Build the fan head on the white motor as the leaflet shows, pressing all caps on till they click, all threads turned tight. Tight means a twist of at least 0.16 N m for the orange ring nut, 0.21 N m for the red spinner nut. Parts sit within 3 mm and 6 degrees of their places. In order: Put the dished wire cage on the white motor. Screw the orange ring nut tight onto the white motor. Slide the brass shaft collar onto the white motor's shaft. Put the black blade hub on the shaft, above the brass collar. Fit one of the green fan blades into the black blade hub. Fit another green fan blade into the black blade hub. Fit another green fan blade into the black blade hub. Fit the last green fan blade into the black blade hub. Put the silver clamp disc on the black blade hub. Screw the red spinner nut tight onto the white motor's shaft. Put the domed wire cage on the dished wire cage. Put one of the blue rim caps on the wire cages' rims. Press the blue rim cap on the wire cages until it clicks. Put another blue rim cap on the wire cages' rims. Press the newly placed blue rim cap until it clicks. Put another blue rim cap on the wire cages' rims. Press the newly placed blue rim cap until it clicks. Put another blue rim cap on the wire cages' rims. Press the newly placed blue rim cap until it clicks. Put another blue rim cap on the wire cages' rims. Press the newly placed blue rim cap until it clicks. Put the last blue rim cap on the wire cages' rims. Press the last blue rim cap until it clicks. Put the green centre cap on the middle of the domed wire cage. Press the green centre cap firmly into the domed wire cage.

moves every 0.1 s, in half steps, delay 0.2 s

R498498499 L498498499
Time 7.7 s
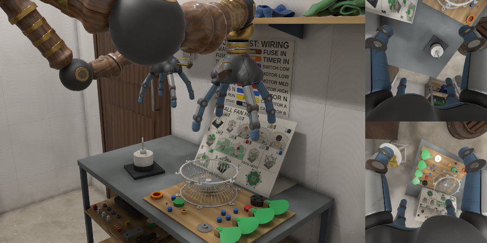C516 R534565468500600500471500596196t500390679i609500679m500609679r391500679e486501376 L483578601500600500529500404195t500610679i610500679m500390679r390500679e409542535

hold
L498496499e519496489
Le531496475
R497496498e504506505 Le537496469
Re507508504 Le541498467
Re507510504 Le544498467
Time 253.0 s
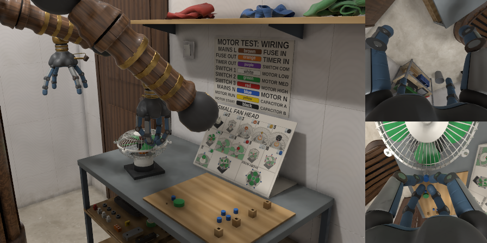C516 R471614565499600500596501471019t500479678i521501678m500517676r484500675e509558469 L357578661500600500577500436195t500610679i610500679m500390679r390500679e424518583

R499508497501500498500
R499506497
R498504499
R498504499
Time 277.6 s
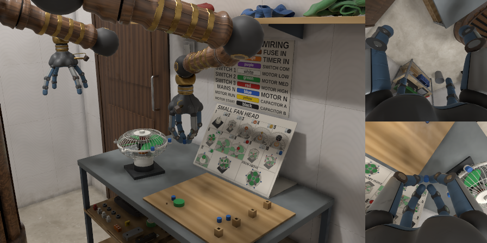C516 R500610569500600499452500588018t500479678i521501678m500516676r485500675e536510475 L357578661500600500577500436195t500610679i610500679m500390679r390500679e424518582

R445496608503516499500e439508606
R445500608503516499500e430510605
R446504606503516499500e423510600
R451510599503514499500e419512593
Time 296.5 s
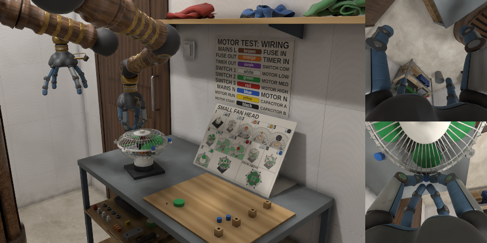C516 R441620624500600500405500533016t500478679i522502679m500514676r486500676e484515534 L357578661500600500577500436195t500610679i610500679m500390679r390500679e424518582

R499490497t500492500i508499500m500512502r488500502
R499484497i507499500m500512502r487500502
R501480496t500495501i505499501m500511503r489500503
R499480494r494500502
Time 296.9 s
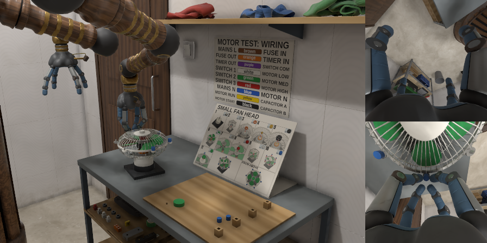C516 R441619624500600500405500533025t500474678i526501678m500519676r481500676e484515534 L357578661500600500577500436195t500610679i610500679m500390679r390500679e424518582

R479484491r497500501e492490509
R463492487m500502501
R472500488
R490508493m500501500r499500500
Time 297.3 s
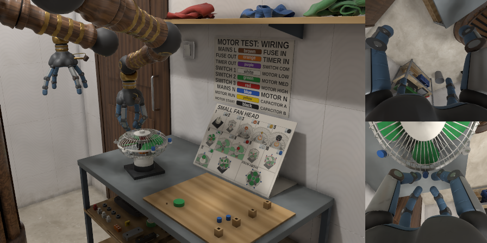C516 R439615624500600500405500533041t500469679i531500679m500529679r471500679e485513534 L357578661500600500577500436195t500610679i610500679m500390679r390500679e424518582

R499512497
R501516496
R499520494
R498520496
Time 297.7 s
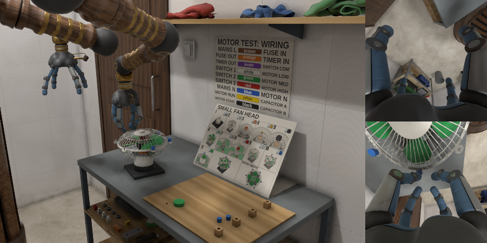C516 R436616623500600500406500533041t500470678i531500679m500530679r470500679e483513535 L357578661500600500577500436195t500610679i610500679m500390679r390500679e424518582

R495522497t500497502
Rt500496502
Rt500495503
hold
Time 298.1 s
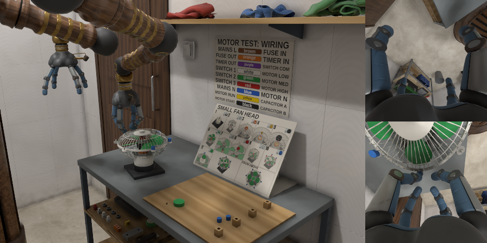C516 R436617623502600500406502533039t500472677i531500679m500530679r469500679e482514536 L357578661500600500577500436195t500610679i610500679m500390679r390500679e424518582

Rt500495504
hold
Rt500494504
R496516495t500494504
R498510496t500493504
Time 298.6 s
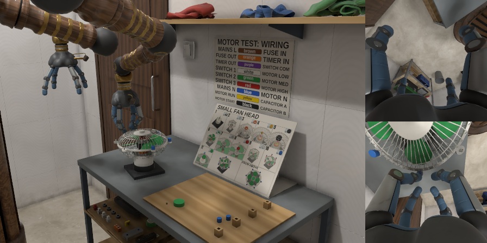C516 R436617623502600499406502533040t500471678i531500679m500530679r469500679e481514536 L357578661500600500577500436195t500610679i610500679m500390679r390500679e424518582

R500492493
R504472486501498506500
R516450472502494504500e547472483
R524434456501490503500t500502499
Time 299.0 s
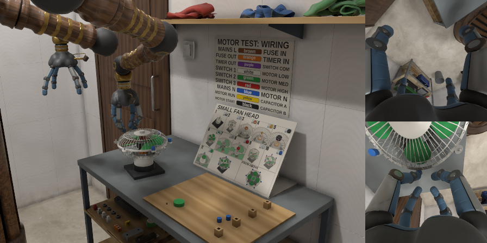C516 R436615622501600499405501532045t500466681i531500679m500530679r469500679e482513536 L357578661500600500577500436195t500610679i610500679m500390679r390500679e424518583

R540442433499486502500t500504498
R551460416499480502500
R562480404499476502500e586484432
R565492399499476502500t500501499e583486426
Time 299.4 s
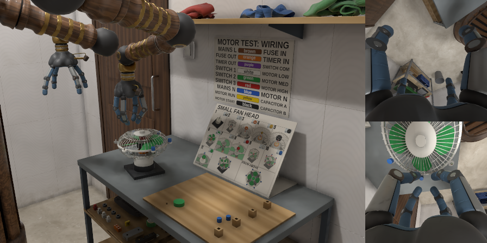C516 R443604612500600500403500524044t500468680i531500679m500530679r469500679e496507529 L357578661500600500577500436195t500610679i610500679m500390679r390500679e425518582

R567502396498476499500e578492420
R567508393498474499500e572494418
R567516393497474501500e565498413
R568526394497474501500e559500412
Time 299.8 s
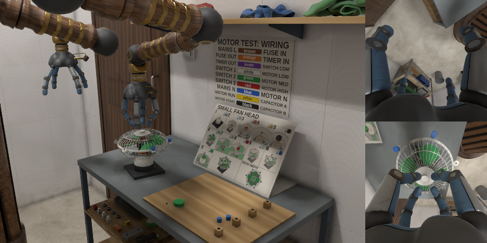C516 R457603590500600501400500506042t500469679i531500679m500530679r469500679e516504512 L357578661500600500577500436195t500610679i610500679m500390679r390500679e424518582

R568536394497474501500e552500412
R567542393497476501500e547502408
R565544395498476499500
R564546396498476499500
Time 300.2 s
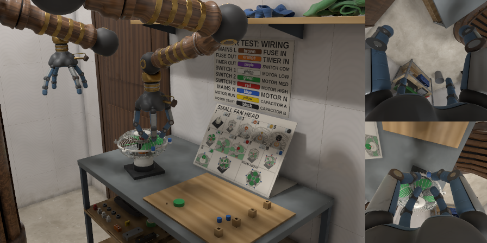C516 R472609568500600501401500486042t500469679i531500679m500530679r469500679e530503492 L357578661500600500577500436195t500610679i610500679m500390679r390500679e424518583

R564546396498476499500
R564546396500474500500e526492411
R565548395500474500500
R564546396498476499500
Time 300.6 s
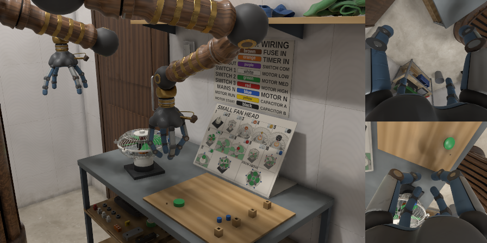C516 R487620546500600500405500468042t500469679i531500679m500530679r469500679e539503471 L357578661500600500577500436195t500610679i610500679m500390679r390500679e424518583

R564546396498476499500
R564546396500476500500
R564546396500476500500e506482427
R563544398498476499500e502488429
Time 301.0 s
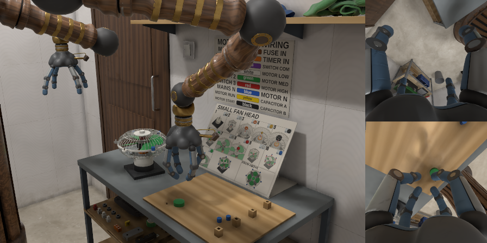C516 R502630523500600500413500450042t500469679i531500679m500530679r469500679e543501451 L357577661500600500577500436195t500610679i610500679m500390679r390500679e424518583

R561542401498476499500e490524400
R557540408500478500500e474556370
R545532422500482500500e465562383
R533524443500488500500e466554415
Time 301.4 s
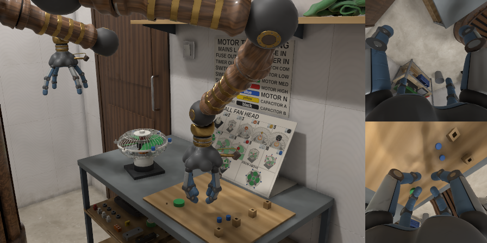C516 R516640502500600500424500435042t500469679i531500679m500530679r469500679e544500430 L357578661500600500577500436195t500610679i610500679m500390679r390500679e424518583

R521516466499492497500e479532455
R508508484
hold
hold
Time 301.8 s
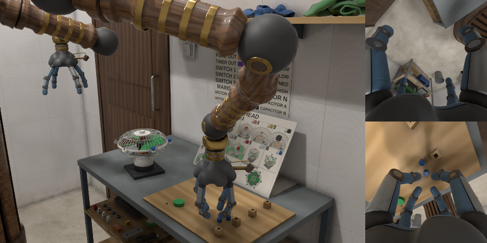C516 R523645491500600500430500428042t500469679i531500679m500530679r469500679e537511410 L357577660500600500577500436195t500610679i610500679m500390679r390500679e424518583

R498498499500500500500
hold
hold
hold
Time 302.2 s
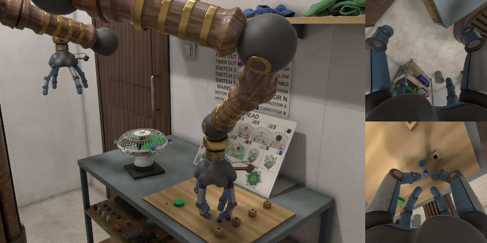C516 R524646491500600500430500428042t500469679i531500679m500530679r469500679e537511409 L357577661500600500577500436195t500610679i610500679m500390679r390500679e424518583

hold
R496498502
R493498503
hold
hold
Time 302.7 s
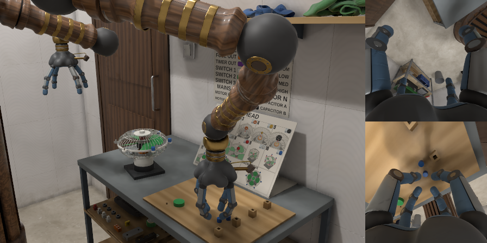C516 R524646491500600500430500428042t500469679i531500679m500530679r469500679e537511409 L357577661500600500577500436195t500610679i610500679m500390679r390500679e424518583

hold
R497502501
R497506501
R497512501
R497518501
